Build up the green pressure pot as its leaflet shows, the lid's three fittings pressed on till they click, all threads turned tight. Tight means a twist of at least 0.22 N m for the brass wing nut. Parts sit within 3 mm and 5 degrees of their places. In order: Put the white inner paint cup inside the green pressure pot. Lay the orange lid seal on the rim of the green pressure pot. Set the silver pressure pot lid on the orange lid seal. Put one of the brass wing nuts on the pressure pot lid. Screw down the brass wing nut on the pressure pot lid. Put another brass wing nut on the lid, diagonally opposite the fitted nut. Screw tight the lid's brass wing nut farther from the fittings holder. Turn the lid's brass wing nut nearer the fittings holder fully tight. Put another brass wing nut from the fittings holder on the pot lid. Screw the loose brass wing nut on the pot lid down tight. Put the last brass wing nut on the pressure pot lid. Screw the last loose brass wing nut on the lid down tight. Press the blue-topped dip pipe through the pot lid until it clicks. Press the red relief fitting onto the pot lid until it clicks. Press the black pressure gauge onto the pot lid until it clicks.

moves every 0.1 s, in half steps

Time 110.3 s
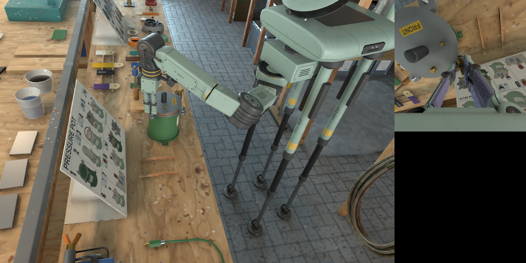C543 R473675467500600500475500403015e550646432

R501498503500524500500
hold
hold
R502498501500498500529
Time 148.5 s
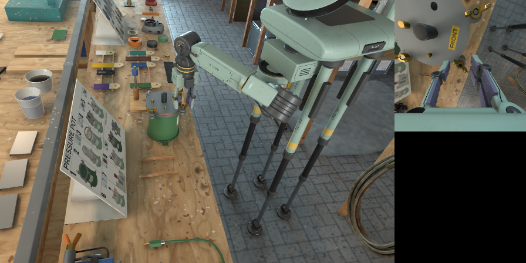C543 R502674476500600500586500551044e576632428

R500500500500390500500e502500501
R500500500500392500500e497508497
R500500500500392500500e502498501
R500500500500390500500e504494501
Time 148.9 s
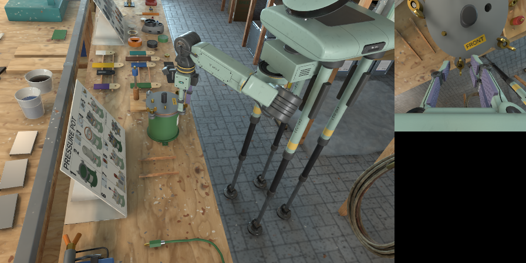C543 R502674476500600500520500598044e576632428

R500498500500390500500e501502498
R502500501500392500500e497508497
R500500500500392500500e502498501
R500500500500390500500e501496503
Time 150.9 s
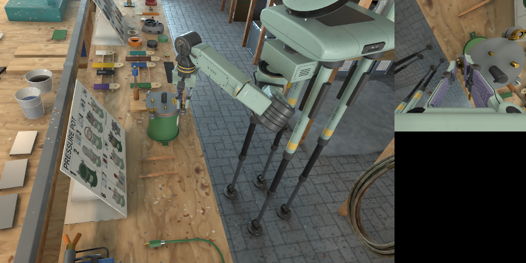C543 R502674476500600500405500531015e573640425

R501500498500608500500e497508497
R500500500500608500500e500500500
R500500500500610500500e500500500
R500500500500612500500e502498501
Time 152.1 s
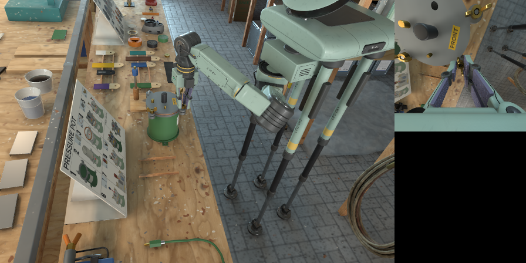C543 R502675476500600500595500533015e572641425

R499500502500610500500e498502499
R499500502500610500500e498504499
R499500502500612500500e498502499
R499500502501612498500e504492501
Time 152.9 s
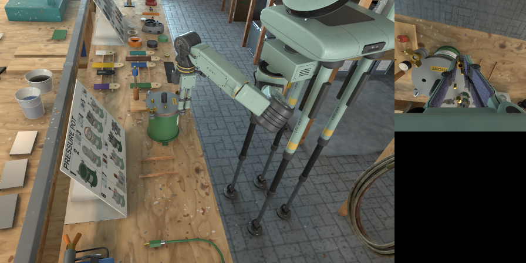C543 R502675476500600499523499403015e572641425

R502500501500610500500e496506499
R502500501501608498500e491514496
R502500501500602500500
R502500501500564500500
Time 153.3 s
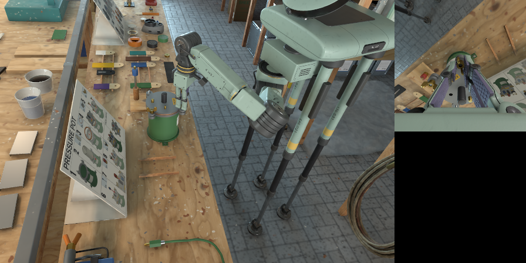C543 R502675476499600499449499414015e569645424

hold
R500500500501504498500
hold
R502500501500500500500
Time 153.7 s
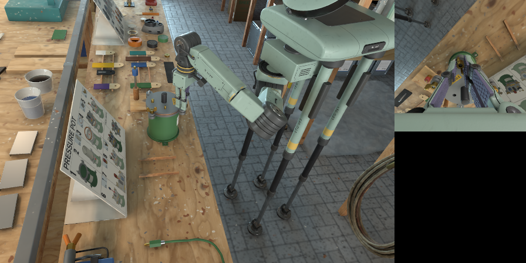C543 R502675476500600500446500416015e568647424

hold
hold
R502500501500498500529
R500500500500494500500
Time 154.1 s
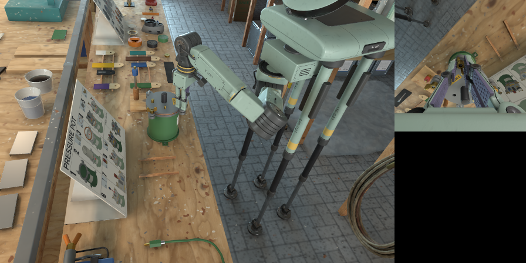C543 R502675476500600499447499415019e568647424

R500500500500480500500
R500500500500464500500
R500500500500434500500e521464508
R500500500500406500500
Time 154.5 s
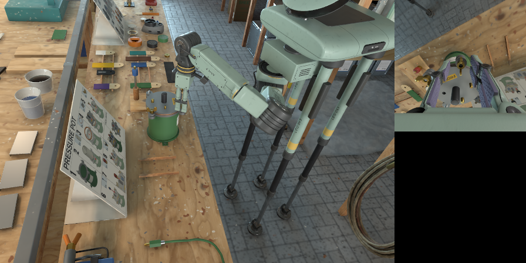C543 R502675476500600499483499401044e571642425

R500498500500392500500
R498498499500392500500e530446518
R498500499502392501500e517468511
R500500500502392501500e504498500
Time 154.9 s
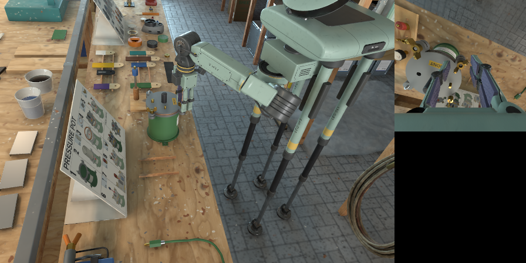C543 R502675476500600500561500421044e576633428

R498500499500390500500e504498500
R498500499500392500500e502498501
R500500500500392500500e499504497
R501500498500394500500e504498501
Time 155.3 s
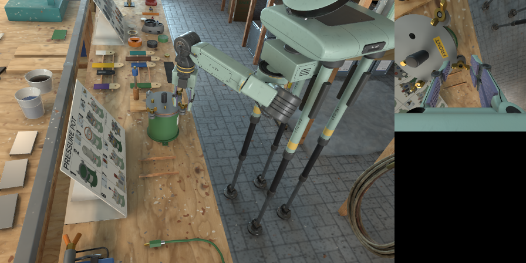C543 R502675476500600500598500481044e576633428

R501500498498390499500e502498501
R500500500498388499500e496504499
R500500500500392500500e501502498
R501500498500392500500e503500499
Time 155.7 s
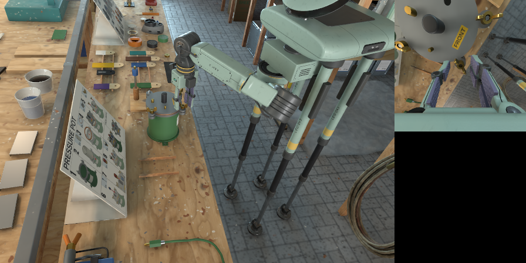C543 R502675476500600500574500567044e576633428

R501500498500390500500e503500499
R500500500500390500500e502498501
R502500501500392500500e502500501
R502500501500390500500e499506497
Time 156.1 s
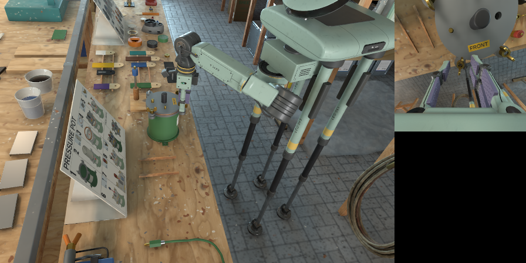C543 R502675476500600501500499600044e577632428

R500500500500390500500e502498501
R500500500500392500500e503494503
R502500501498392499500e498504499
R502500501500392500500e497508497
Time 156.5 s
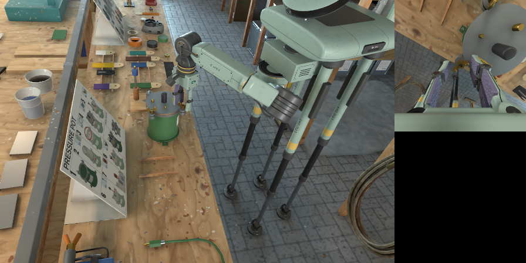C543 R502675476500600500433500575044e577633428

R500500500500392500500e502496501
R500500500500392500500e501494503
R499500502500390500500e498502499
R499500502500394500467e501496503
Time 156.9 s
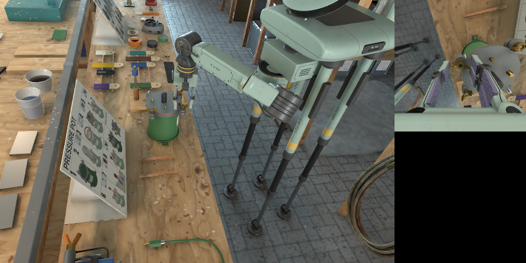C543 R502675476499600500400499492044e577632428

R500500500500400500500
R500498500500410500500e513474511
R500498500500434500500e500498500
R500500500500462500500
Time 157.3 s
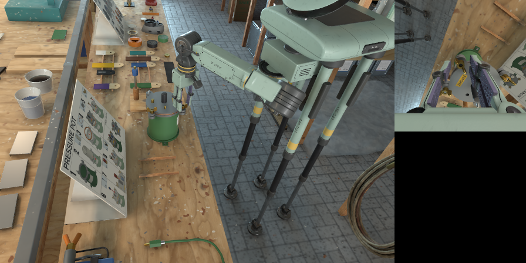C543 R502675476499600500422499438038e578629429

R500502500501500498500
R500500500500536500500
R500500500500572500500e479544481
R504500500500598500500e479544483
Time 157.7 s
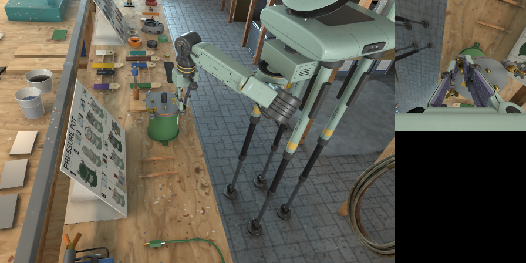C543 R502675476500600500405499470015e576634428

R500500500500608500500
R500500500500608500500
R501500498500610500500e486528492
R501500498500608500500e498504499
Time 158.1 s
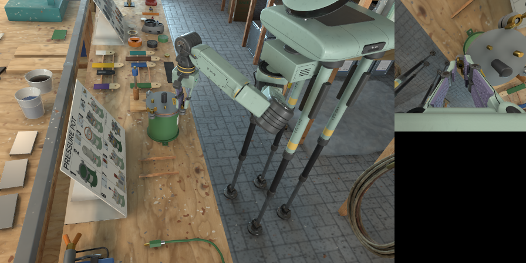C543 R502675476499600500413500550015e572641425

R500500500500610500500e502498501
R500500500500610500500e500498500
R500500500500610500500e500498500
R500500500500610500500e500500500
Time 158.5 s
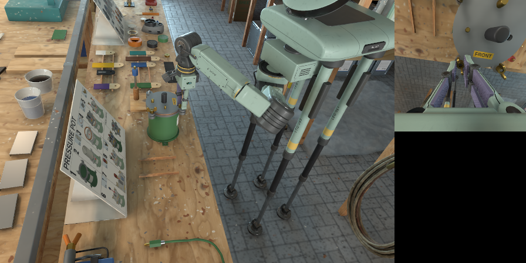C543 R502675476500600500478500598015e572641425

R500500500500610500500e499498502
R500500500500610500500e499496502
R500500500500608500500e499496502
R500500500500610500500e494506500
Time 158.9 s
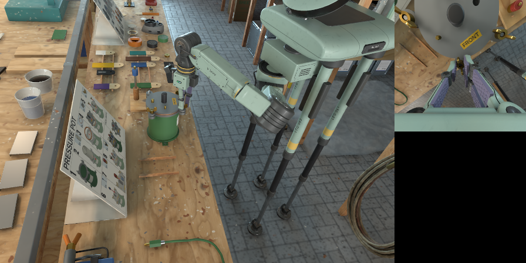C543 R502675476500600500557500582015e572641425

R500500500500610500500e496504500
R499500502500612500500e501494503
R499500502500612500500e497498501
R499500502500610500500e497498501
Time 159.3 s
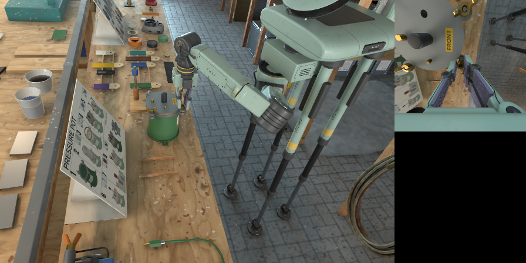C543 R502675476500600500599500512015e572641425

R499500502500610500500e496504500
R499500502500608500500e497502501
R499500502500610500500e503490503
R501500503500610500500e500498500
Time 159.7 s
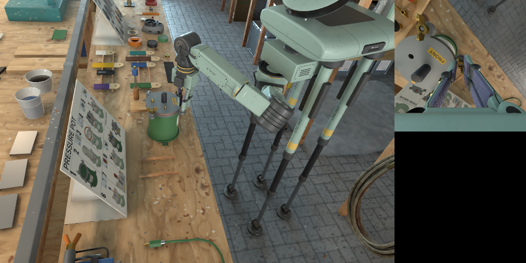C543 R502675476500600500577500436015e572641425

R501500503500612500500e498504499
R502500501500612500500e504494501
R502500501500608500500e496506499
R502500501500608500500e496508499
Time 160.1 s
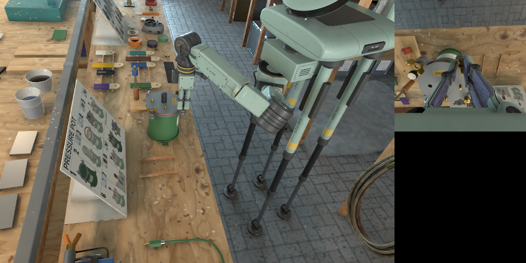C543 R502675476500600500504500400015e571641425

R502500501500610500500e491516496
R502500501500604500500
R502500501500564500500
R502500501500522500500
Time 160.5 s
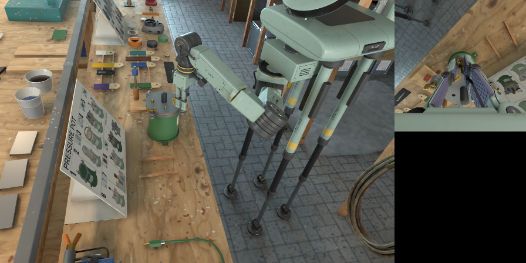C543 R502675476499600500447499415015e569646424

hold
hold
R500500500500498500529
R500500500500494500500
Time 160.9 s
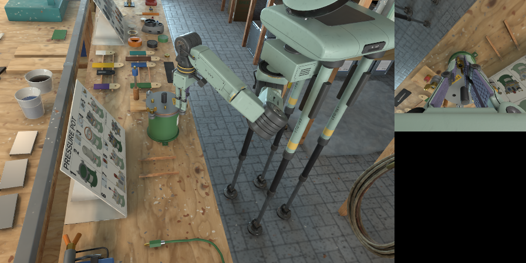C543 R502675476499600500447499415016e568647424

R500500500500482500500
R500500500501464498500
R500500500500432500500e521464508
R500500500500406500500
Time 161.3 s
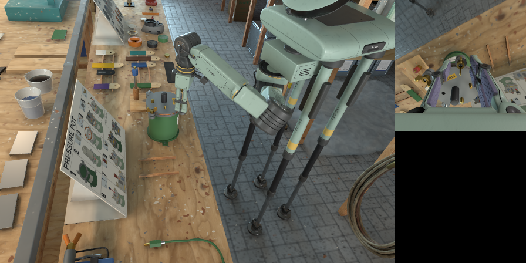C543 R502675476500600500474500403042e571642425

R500498500500394500500
R498500499500390500500e530444518
R500500500500390500500e519466512
R500500500500392500500e504496501
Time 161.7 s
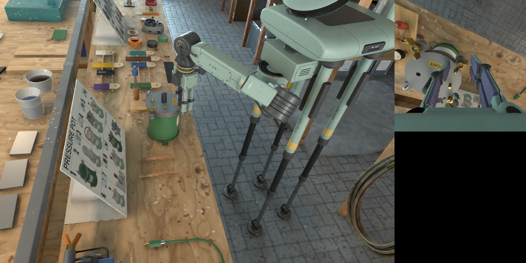C543 R502675476501600500562499421044e576633428

R498500499500392500500e502498501
R498500499500394500500e503500499
R501500498499392502500e499506497
R501500498500390500500e504498500
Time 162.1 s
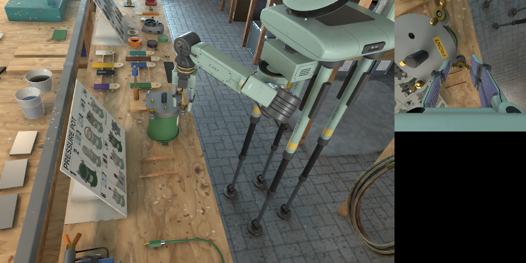C543 R502675476500600500600500492044e576633428

R500500500500390500500e502498501
R500500500500392500500e499506497
R500500500500390500500e501504498
R501500498500390500500e502500501
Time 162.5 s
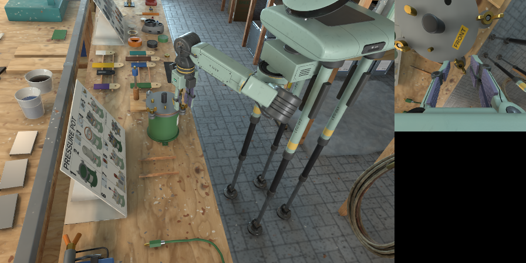C543 R502675476500600500574500568044e576633428

R501500498500392500500e502500501
R500500500500390500500e502498501
R502500501500394500500e500498500
R502500501500390500500e497506497
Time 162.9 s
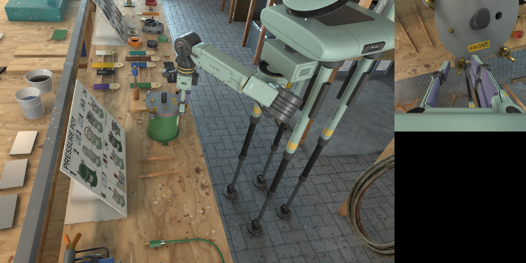C543 R502675476500600501510499599044e577633428

R500500500500390500500e499498502
R500500500500392500500e500494504
R502498501500392500500e498502499
R502500501500390500500e502498501
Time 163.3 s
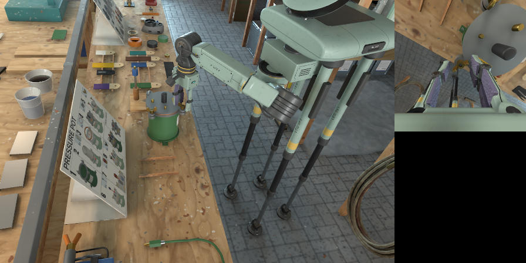C543 R502675476499600500426499567044e577633428

R500500500500392500500e501494503
R500500500500390500500e498502499
R500500500500390500500e494508498
R500500500501392498467e501496503
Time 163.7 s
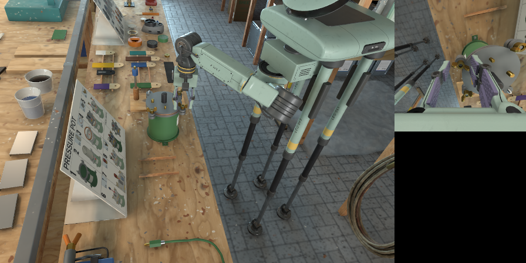C543 R502675476499600500400499491044e577633428

R499500502500400500500
R499500502500412500500e511476511
R502500501500434500500e500500500
R500500500500462500500
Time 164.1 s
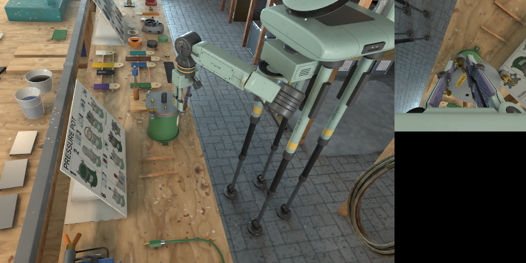C543 R502675476499600500422499438023e578629429

R502500501501500498500
R504500500501536498500e489524489
R503500499500572500500
R503500499500598500500e482538485
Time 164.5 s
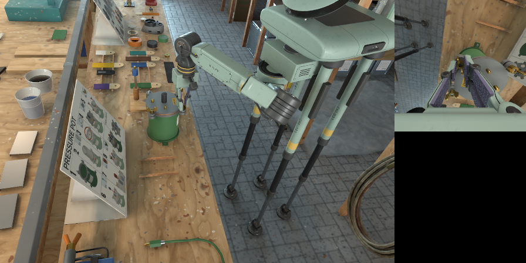C543 R502675476500600500405499469015e576634428

R503500499500608500500
R501500498500610500500
R501500498500612500500e484530492
R501500498500608500500e498504499
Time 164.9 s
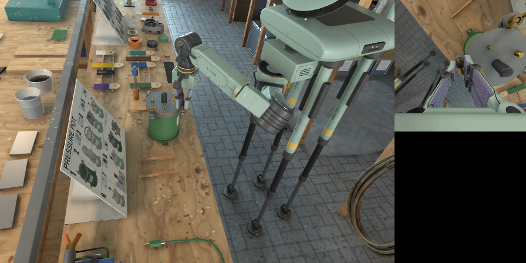C543 R502675476500600500413500549015e572642425

R501500498500608500500e506492502
R500500500500612500500e500500500
R500500500500612500500e498502499
R498500499500610500500e500500500
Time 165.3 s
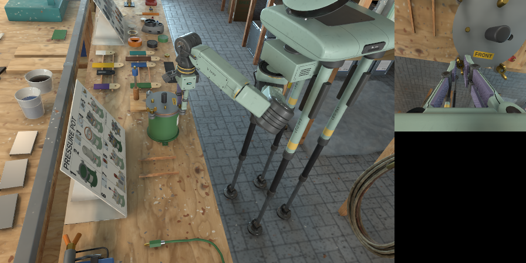C543 R502675476500600500469500595015e572641425

R498500499500608500500e500500500
R498500499500610500500e499498502
R498500499500612500500e499496502
R500500500500610500500e497498501
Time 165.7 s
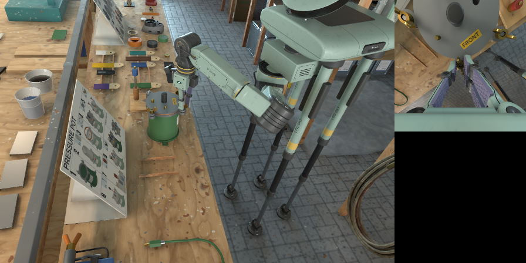C543 R502675476500600500558500581015e572641425

R499500502500608500500e497498501
R499500502500610500500e499498502
R499500502500608500500e494506500
R499500502500610500500e497500501
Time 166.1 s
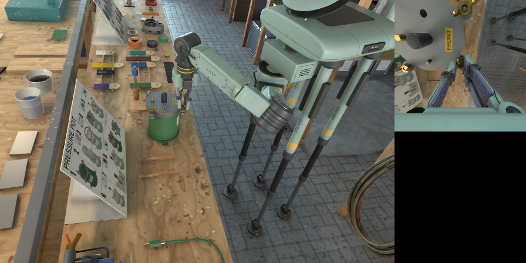C543 R502675476500600500599500512015e572642425

R499500502500610500500e503490503
R499500502500608500500e498502499
R501500503500610500500e498502499
R501500503500612500500e496506499
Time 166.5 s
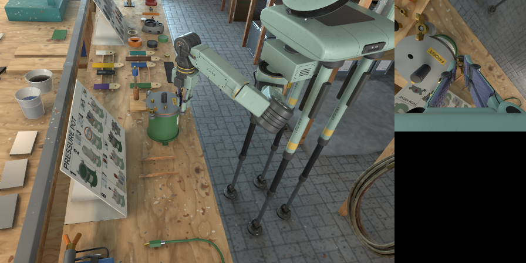C543 R502675476500600500583500444015e572641425

R501500503500612500500e498502499
R501500503501610498500e503490503
R502500501501612498500e496504500
R502500501500608500500e496508499
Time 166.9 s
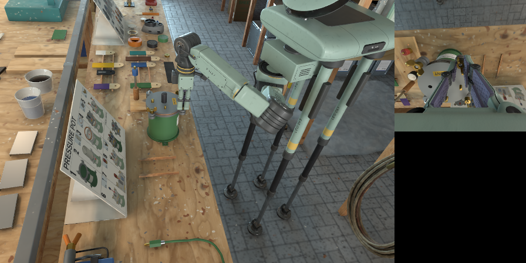C543 R502675476500600500512500401015e571642425

R502500501500608500500e493516495
R502500501500604500500
R502500501500564500500
R502500501500522500500
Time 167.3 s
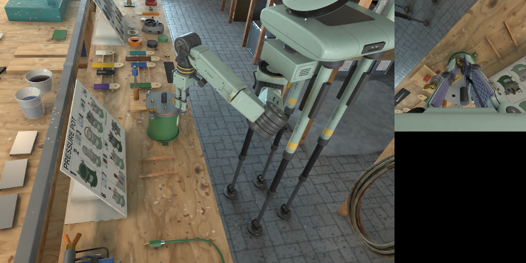C543 R502675476500600500447499415015e569647424

hold
hold
R502500501500498500529
R502500501500494500500
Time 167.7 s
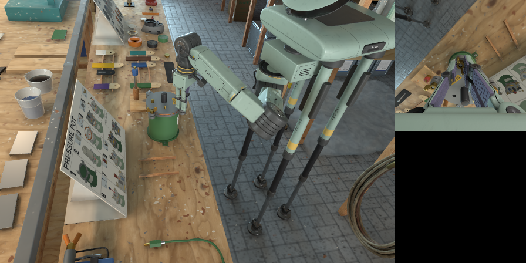C543 R502675476500600500447499415017e568647424

R502500501500480500500
R500500500500464500500
R498500499500434500500e519466507
R498500499500404500500
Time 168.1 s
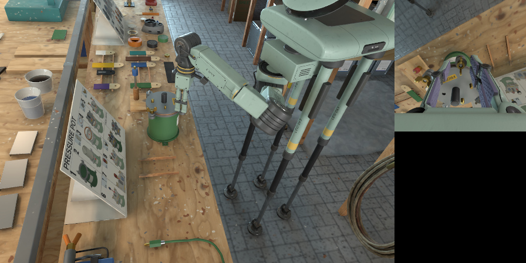C543 R502676476500600499483499401044e571643425

R500498500500392500500
R500498500500392500500e530446518
R498500499500390500500e520468510
R500500500500392500500e509486504
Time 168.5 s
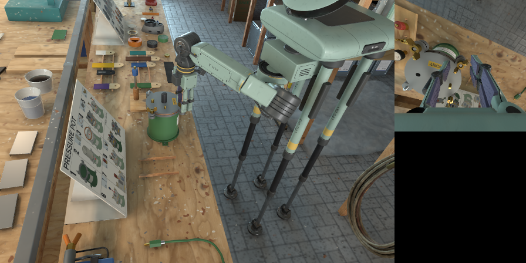C543 R502675476501600499561499421044e576633428

R498500499502390501500e506496500
R501500498500392500500e499506497
R501500498500392500500e495510496
R498500499500390500500e502498501
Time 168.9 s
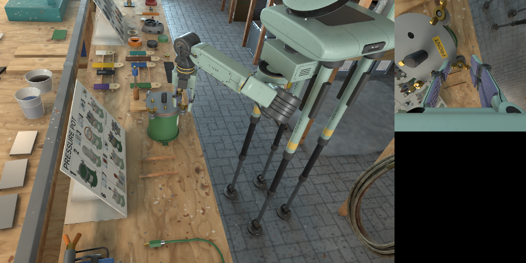C543 R502675476500600500600500492044e576633428

R500500500500392500500e502498501
R501500498498394499500e499504497
R500500500500390500500e504496501
R500500500500390500500e504498501
